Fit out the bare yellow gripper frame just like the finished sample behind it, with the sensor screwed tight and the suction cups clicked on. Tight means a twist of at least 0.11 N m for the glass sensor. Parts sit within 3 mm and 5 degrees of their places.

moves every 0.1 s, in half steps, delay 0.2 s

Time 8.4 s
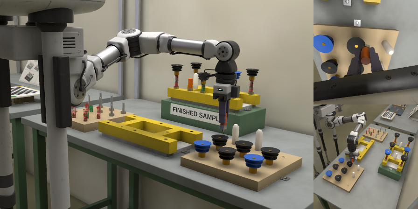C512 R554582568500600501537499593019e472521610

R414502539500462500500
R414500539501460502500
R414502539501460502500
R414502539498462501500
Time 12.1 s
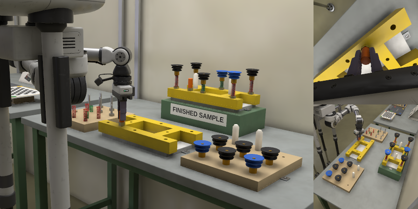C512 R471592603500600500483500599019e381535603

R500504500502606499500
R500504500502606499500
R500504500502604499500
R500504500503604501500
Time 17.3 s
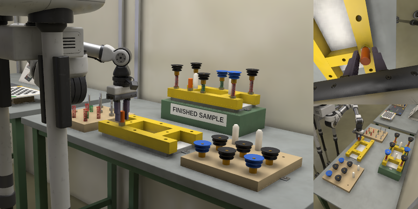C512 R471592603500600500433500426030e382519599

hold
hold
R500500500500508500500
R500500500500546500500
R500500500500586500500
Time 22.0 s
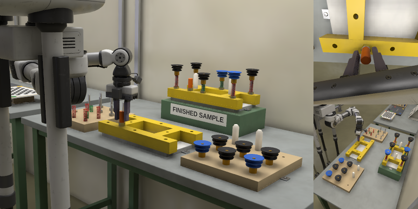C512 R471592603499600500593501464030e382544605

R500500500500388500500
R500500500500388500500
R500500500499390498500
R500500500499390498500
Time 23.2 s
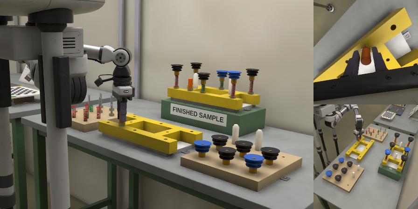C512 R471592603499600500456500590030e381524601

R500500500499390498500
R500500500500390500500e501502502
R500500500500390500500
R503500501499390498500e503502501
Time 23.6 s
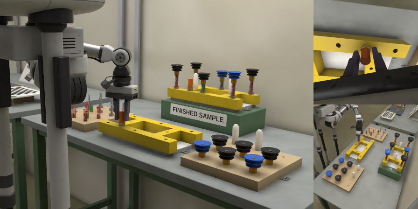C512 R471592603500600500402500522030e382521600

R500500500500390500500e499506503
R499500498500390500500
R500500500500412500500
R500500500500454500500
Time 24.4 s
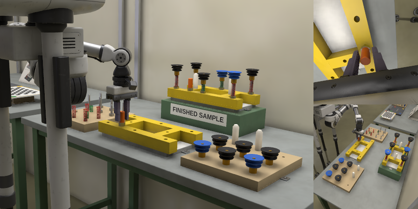C512 R471592603500600500429500429030e382518599

hold
hold
hold
hold
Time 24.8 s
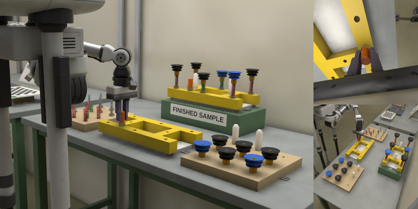C512 R471592603500600500429500430019e382518599

R500500500500524500500
R500500500500566500500e493532511
R500500500500598500500
R500500500500610500500
R500500500500612500500
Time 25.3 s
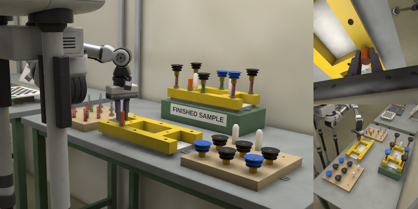C512 R471592603500600500411500455019e382521600

R500500500500612500500
R500500500500612500500e497540509
R500500500500612500500
R500500500500612500500
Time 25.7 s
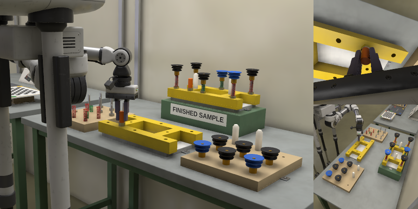C512 R471592603500600500406500533019e381529602

R500500500500610500500
R500500500502610499500
R500500500502612499500
R500500500500612500500e503536508
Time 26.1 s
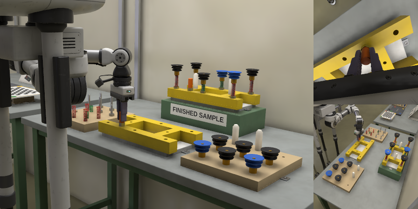C512 R471592603500600499458501591019e381536604

R500500500500612500500
R500500500502612499500
R500500500502612499500
R500498500502612499500
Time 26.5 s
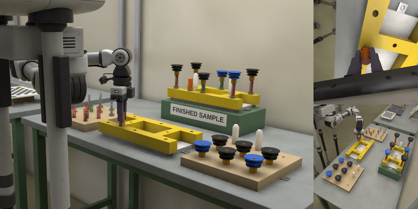C512 R471592603500600499546501589019e381544605

R500498500502612499500e502498499
R500498500502612499500e497486497
R499498498502612499500
R499498498502612499500
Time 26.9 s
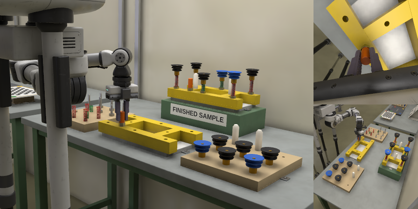C512 R471592603500600499593501537019e382546606

R499498498502612499500e497498499
R500498500502612499500e497484497
R499498498502610499500
R497498499502610499500
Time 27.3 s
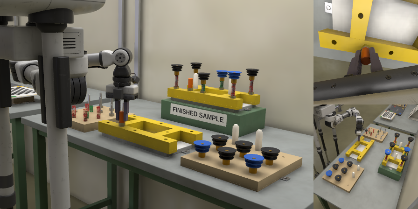C512 R471592603500600499587500450019e382545606

R497498499502612499500
R497498499502588499500
R499498498502546499500
hold
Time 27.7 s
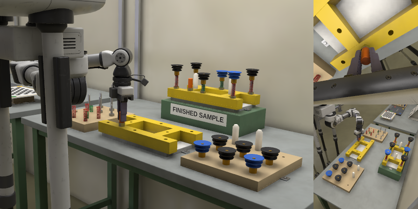C512 R471593603499600499530500405019e382549606

hold
R498498501500498500511
hold
hold
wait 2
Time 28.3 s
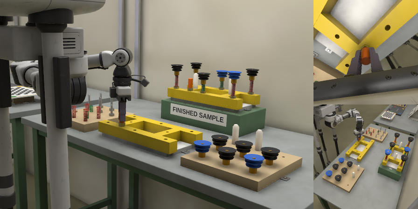C512 R471593603499600499524500403019e382549606

hold
R500500500500492500500
R500500500500456500500
R499500498500416500500
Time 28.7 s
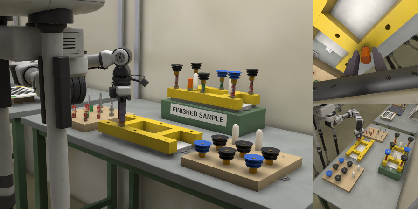C512 R471592603499600499525500403030e382549606

R499500498500394500500
R500500500499388498500
R500500500499388498500
R500500500500388500500
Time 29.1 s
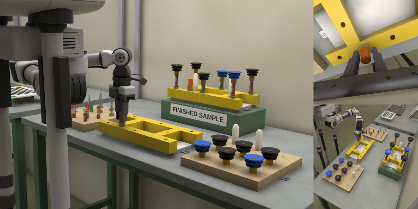C512 R471592603499600500575500434030e381545605

R500500500500388500500
R502500499500388500500
R500500500500388500500
R500500500499388498500
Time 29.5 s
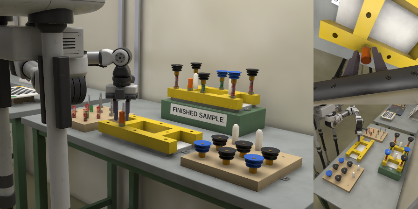C512 R471592603500600500600500499030e381540605

R500500500499390498500
R500498500500390500500
R500498500500388500500
R500500500499388498500
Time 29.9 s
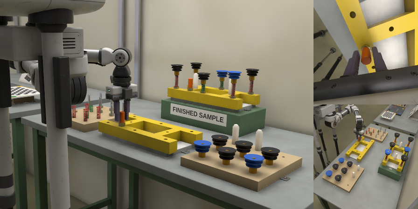C512 R471592603500600500562500578030e381531603

R500500500499388498500
R500500500500388500500
R500500500500388500500
R500500500499390498500e501476491
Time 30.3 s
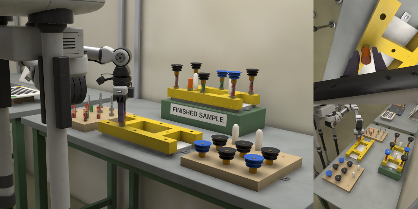C512 R471592603500600500486500599030e381524601

R500500500499390498500e500502500
R500500500500388500500e498498501
R500500500500388500500e499512504
R500500500500388500500e496504501
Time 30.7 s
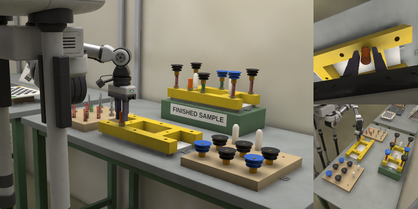C512 R471592603500600500426500567030e381521600

R500500500499388498500e501496497
R500500500500388500500e501504502
R500500500500388500500
R500500500500396500500
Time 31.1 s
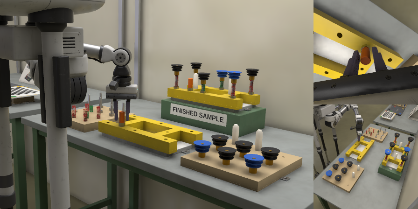C512 R471592603500600500400500492030e381521600

R500500500500434500500
R500500500500474500500
hold
R500500500500500500470
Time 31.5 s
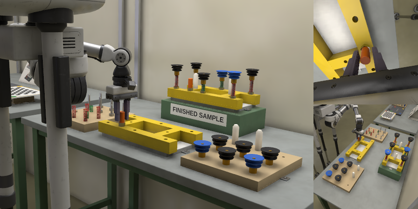C512 R471592603500600500428500431030e382518599

hold
hold
hold
hold
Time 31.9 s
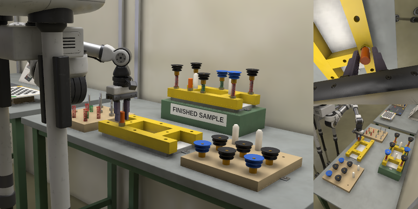C512 R471592603500600500429500429028e382518599

hold
R500500500500508500500
R500500500500546500500
R500500500500586500500e491538511
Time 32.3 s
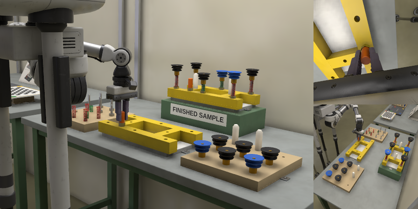C512 R471592603500600500428500431019e382518599

R500500500500606500500
R500500500500610500500
R500500500500612500500
R500500500500612500500
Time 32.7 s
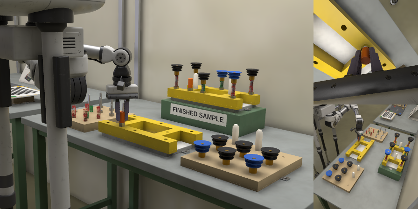C512 R471592603500600500401500483019e381524601

R500500500500612500500e497540509
R500500500500612500500
R500500500500612500500
R500500500500610500500
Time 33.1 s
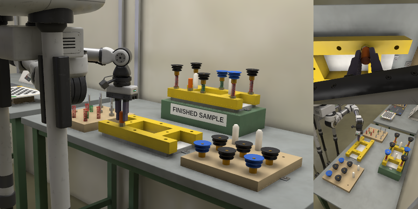C512 R471592603500600500420500560019e381531603

R500500500502610499500
R500500500502612499500
R500498500500612500500e503536508
R500498500500612500500
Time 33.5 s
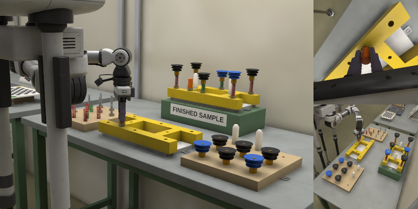C512 R471592603500600500487500599019e381538604

R500498500502612499500
R500498500502612499500
R500498500502612499500
R500498500502612499500e499490498
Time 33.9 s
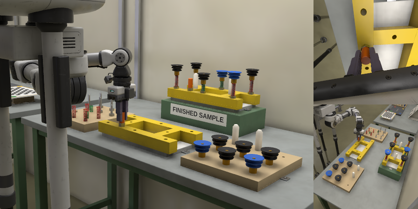C512 R471592603500600499570501571019e382546606

R500498500502612499500
R500498500502612499500
R500498500502612499500e500506500
R500498500502612499500e494478496
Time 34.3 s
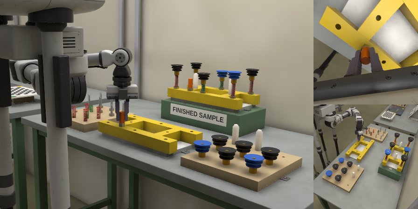C512 R471592603500600499600500498019e382547606

R500498500502610499500
R498498501502612499500
R498498501502612499500
R499498498500606500500
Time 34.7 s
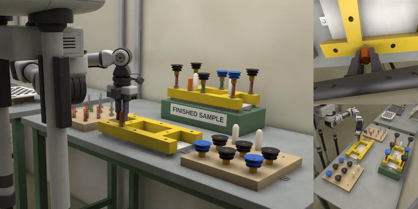C512 R471593603500600500576500435019e382545606

R497498499500570500500
hold
hold
hold
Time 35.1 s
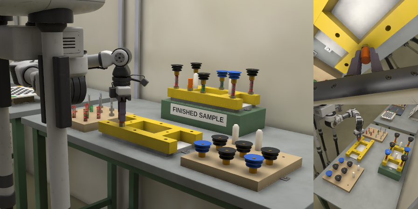C512 R471592603500600500526500403019e382549606

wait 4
R500498500501502502512
hold
R500498500500502500500
hold
hold
